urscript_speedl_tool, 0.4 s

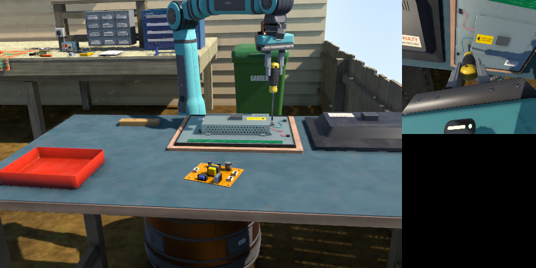R 236 239 1275, 0 100 2, -97 0 -23, 31. Base. Camera 1296, -1 33 94, 100 4 0

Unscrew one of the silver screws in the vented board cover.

speedl(in_tool([-0.001, 0.004, -0.001, 0.04, 0.01, 1.98]), a=5)
rq_move(255)
set_base([0.000, 0.000, 0.000])
